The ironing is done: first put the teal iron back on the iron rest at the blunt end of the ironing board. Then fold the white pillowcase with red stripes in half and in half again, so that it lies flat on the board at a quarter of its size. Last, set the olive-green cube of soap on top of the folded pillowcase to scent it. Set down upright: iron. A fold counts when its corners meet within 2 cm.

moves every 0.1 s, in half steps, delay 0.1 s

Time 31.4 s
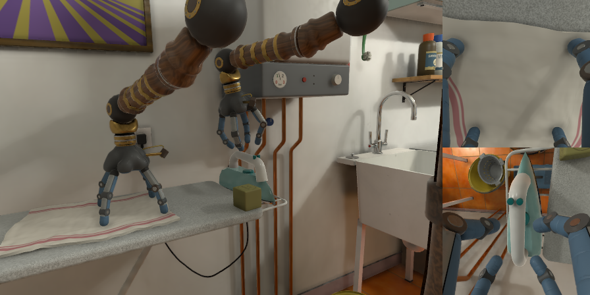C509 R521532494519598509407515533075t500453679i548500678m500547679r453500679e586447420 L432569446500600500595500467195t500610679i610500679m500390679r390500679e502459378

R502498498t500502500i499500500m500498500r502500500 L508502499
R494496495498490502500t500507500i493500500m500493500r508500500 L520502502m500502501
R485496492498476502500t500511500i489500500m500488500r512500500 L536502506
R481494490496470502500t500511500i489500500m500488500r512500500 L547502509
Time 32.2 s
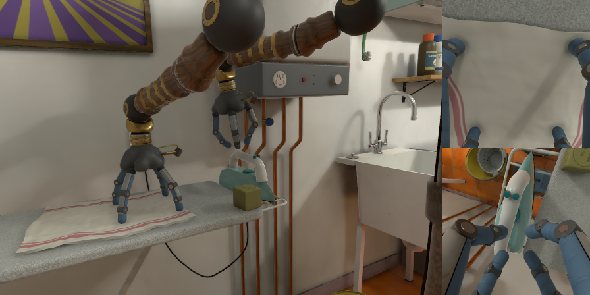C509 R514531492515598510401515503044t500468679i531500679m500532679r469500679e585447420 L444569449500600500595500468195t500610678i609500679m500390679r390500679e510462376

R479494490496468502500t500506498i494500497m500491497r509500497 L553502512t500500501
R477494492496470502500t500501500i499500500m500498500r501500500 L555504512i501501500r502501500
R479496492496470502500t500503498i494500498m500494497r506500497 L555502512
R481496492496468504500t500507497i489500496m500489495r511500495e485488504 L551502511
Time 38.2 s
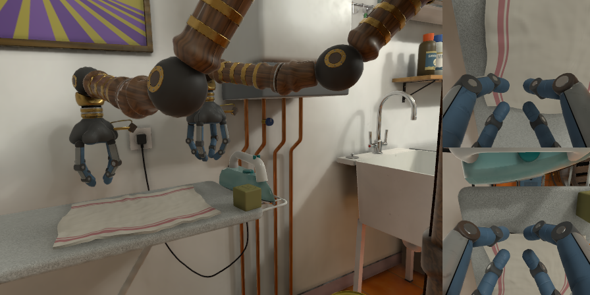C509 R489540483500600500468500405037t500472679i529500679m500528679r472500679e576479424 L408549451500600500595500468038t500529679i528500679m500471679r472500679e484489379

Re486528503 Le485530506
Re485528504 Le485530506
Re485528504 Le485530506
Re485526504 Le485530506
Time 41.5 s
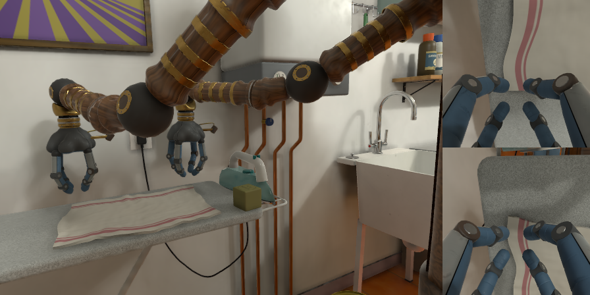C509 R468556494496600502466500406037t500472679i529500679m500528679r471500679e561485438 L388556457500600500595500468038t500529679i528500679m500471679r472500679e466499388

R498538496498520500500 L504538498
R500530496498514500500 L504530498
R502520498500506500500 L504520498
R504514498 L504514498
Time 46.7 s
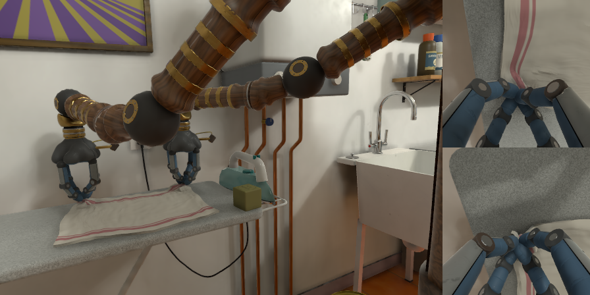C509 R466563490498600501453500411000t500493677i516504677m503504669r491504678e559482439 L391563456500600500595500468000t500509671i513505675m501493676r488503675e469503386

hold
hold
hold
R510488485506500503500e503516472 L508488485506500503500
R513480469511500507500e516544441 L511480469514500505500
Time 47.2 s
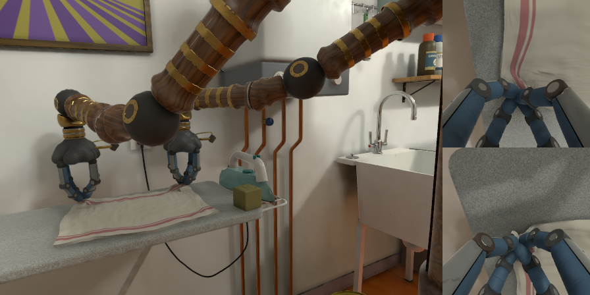C509 R466563490498600501453500411000t500493677i516504677m503504669r491504678e559483438 L391563456500600500595500468000t500509671i513505675m501493676r488503675e469503386

R519472454517500510500 L515472453521500506500
R522466448521500510500 L518466446525500509500
R524470442523500510500 L520470442527500509500
R524474440525500513500 L520474440529500509500
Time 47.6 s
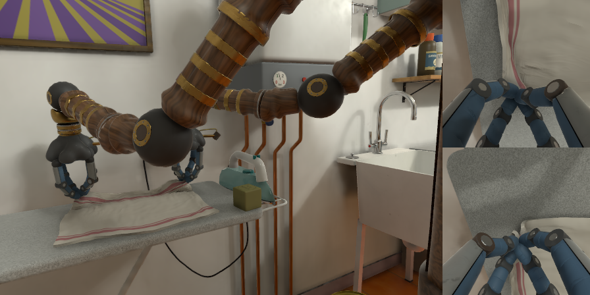C509 R469558482491599512453507412000t500493677i516504677m503504669r491504678e567497422 L393558447495599514594509468000t500509671i513505675m501493676r488503675e478513375

R525482436525500513500 L521482436529500509500m499536469
R525488434525500513500 L521488432529500509500
R525494432525502513500e561548452 L522494430529500509500
R525500430525500513500e561544458 L522498430529500509500
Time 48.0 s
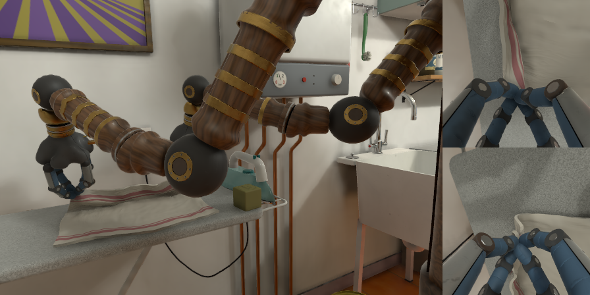C509 R473553469482594530452518414000t500493677i516504677m503504668r491504678e581511410 L398553434488593536593523472000t500509671i513505675m501493676r488503675e494524364

R525506432525500513500e564540469 L521504432529500509500
R525510434523500512500e563536476 L521510432529500511500
R525516434523500512500 L521516434527500511500
R525520436523500512500 L521520436527500509500
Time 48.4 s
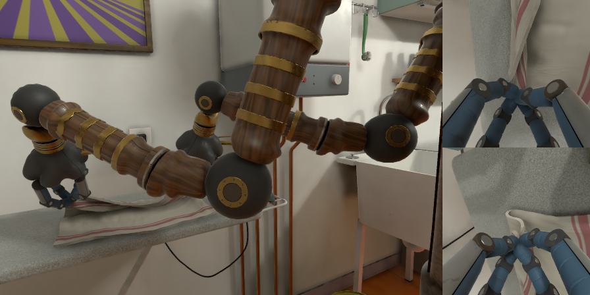C509 R478554455473584547449529419000t500493677i516504677m503504668r491504678e596521402 L402554420481581555591536479000t500509671i513506675m501493676r488503676e511531359

R520520444523500512500 L518520442527500509500
R517518452519500510500 L515518449523500508500
R517520456517500508500 L515518455519500506500
R517520458517500508500 L515520455519500506500
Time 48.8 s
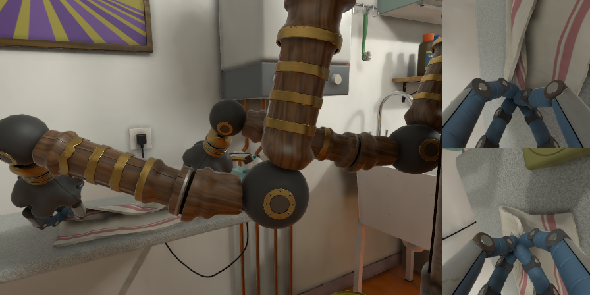C509 R482558443466573560446537424000t500493677i516504677m503504668r491504678e609527400 L405558408476567570588546487000t500508670i513506675m501493676r488503675e524534357

R516520461515500508500 L514518461519500506500
R514514467511500507500 L512514467515500506500
R510508481508500505500 L508508479508500503500
R505504492
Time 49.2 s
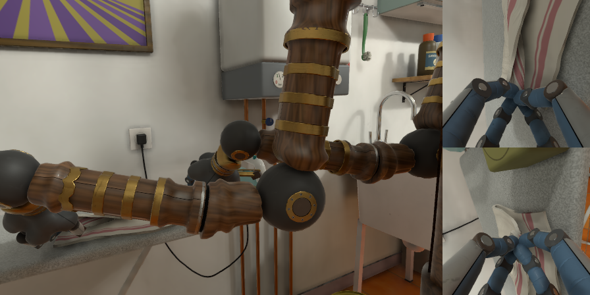C509 R485562435462563567444542429000t500493677i516504677m503504668r491504678e615529400 L407562399473556579586551493000t500507670i513506675m501493676r488503675e529535357

L502500500500500500500
R502498500
hold
hold
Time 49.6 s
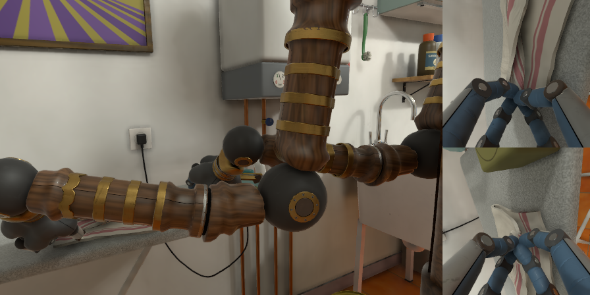C509 R485563434461562568444543429000t500493677i516504677m503504668r491504678e615529400 L407562398473555579586551494000t500507670i513506675m501493676r488503675e529535357

L504496498
R502500502
L502496498
R502498500
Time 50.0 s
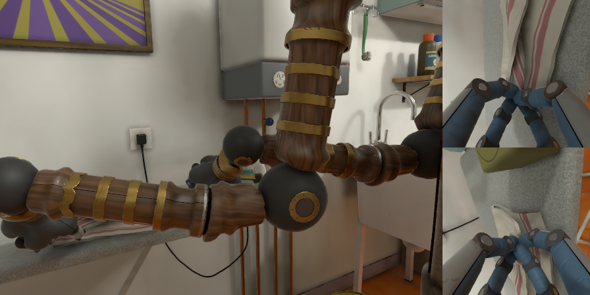C509 R485563434462562568444543429000t500493677i516504677m503504668r491504678e615529400 L408562398473555579586551494000t500507670i513506675m501493676r488503675e530535357

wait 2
Rt500523482i465496474m497482486r537496469 Lt500490493i469496477m499533472r532497475
Rt500508491i480496486m497496496r519496483 Lt500501500i484496489m499515486r516497488
Rt500487499i504497498m497517507r492496497 Lt500517506i507496500m499489499r492497499
Rt500477502i516497502m497528510r478496501 Lt500524509i518496504m498475503r480497504
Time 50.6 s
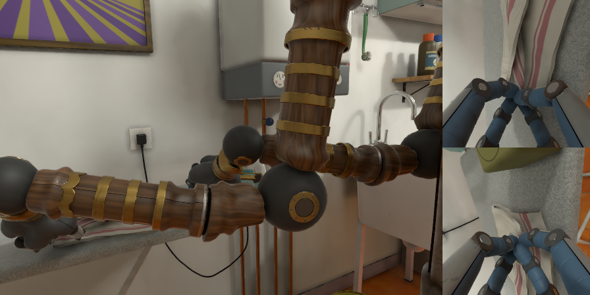C509 R485563434461562568444543429000t500491676i516502676m503504667r490504677e615529400 L408562398473555579586551494000t500509670i513506675m502493675r488503675e529535356

Rt500475504i519498504m498529513r479497503 Li520496505m498471506r478497505
Rt500485503i514499504m499517506 Li514497504m499480505r485499504
Rt500496501i505500501 Lm500493501
Lt500501500i501499500r499500500
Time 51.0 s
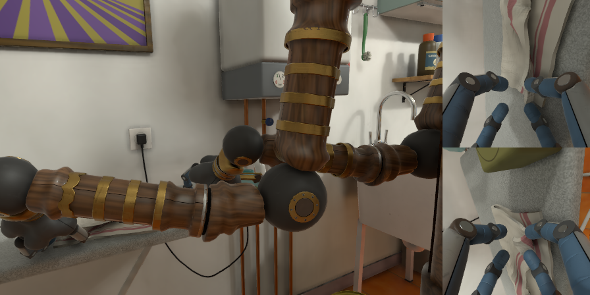C509 R485563434461562568444543429045t500466679i532500679m500531679r469500679e615529400 L408562398473555579586551494045t500532679i532501679m500467679r468500679e529535356

hold
hold
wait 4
R502494498496500498500 L504492498496500500500
R505480494491498493500 L504480496486500495500
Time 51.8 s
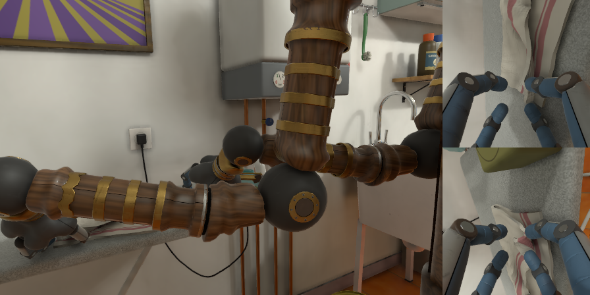C509 R485563434462563568444543429045t500467679i532500679m500532679r468500679e615529400 L408562398473555579586551494045t500532679i532500679m500467679r467500679e529535356

R507468493485496490500 L505468494477500492500
R509464495479496488500 L505462494471500491500
R508462503477496486500 L506462499467500488500
R506464515476496483500e461484490 L505466509467500488500
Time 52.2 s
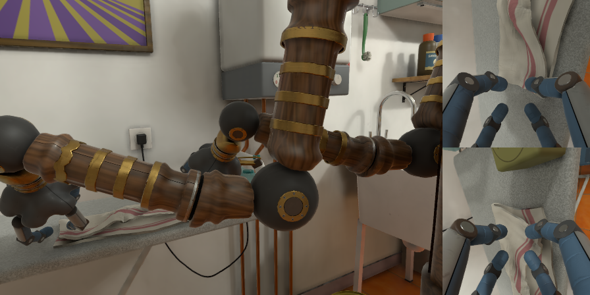C509 R486557433465574558449537422045t500467679i532500679m500532679r468500679e613528400 L408556397477570567589544485045t500532679i532500679m500467679r467500679e526535356

R505468527474496481500 L504468517467500488500
R504474537472496481500 L503472526467502488500
R505474547472496481500 L503474532467502488500e442484500
R505474549472496481500 L504474535467500488500
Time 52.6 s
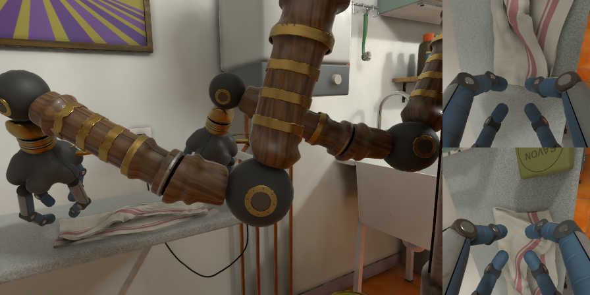C509 R487551439475588541457527414045t500467679i532500679m500532679r468500679e604525399 L409550401484586548592531476045t500532679i532500679m500467679r467500679e517533357

R505474547474494481500 L505474533467500488500
R505476549474494483500 L504474535469500489500
R504478543476496483500 L500472534473500491500e427470490
R503484530481498488500 L497474530480502496500e428466460
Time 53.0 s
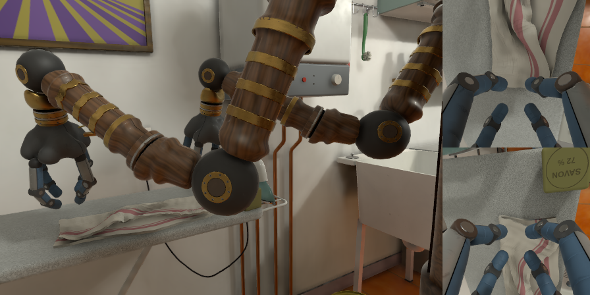C509 R488546449486597521463515408045t500467679i532500679m500532679r468500679e591518403 L409546408491596525594516470045t500532679i532500679m500467679r467500679e503529359

R504488519489498493500 L501484514486500497500e436466439
R504490515492498495500 L508494503490500495500e446466436
R504490515491500493500 L508496503491500493500e451466451
R504490517491500493500 L505494509490500495500e449466466
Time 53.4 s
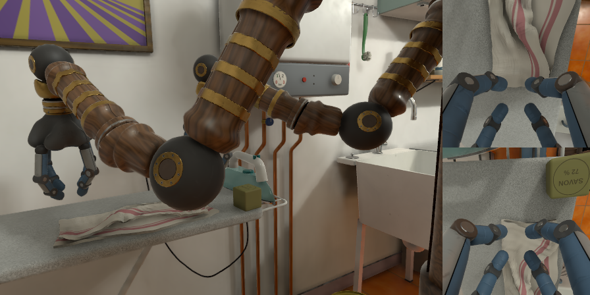C509 R488544453493599511466508406045t500467679i532500679m500532679r468500679e584513406 L410543411494599513595510469045t500532679i532500679m500467679r467500679e490522348

R504490521489498493500 L504490517488502495500e437454467
R503486526485496490500 L504484523483502492500e413430465
R504486523487496493500 L502484516483500492500e420432475
L501492506e459464490
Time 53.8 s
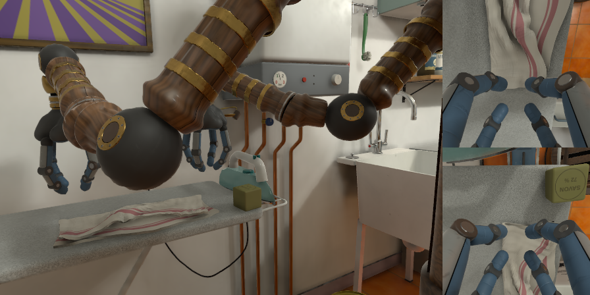C509 R488542458499600501468501405045t500467679i532500679m500532679r468500679e577508410 L410541414499600501595502468045t500532679i532500679m500467679r467500679e476511340

hold
R504496496
hold
R501504492t500505500i496500500m500496500r505500500 L502502496t500495500i495500500m500504500r505500500
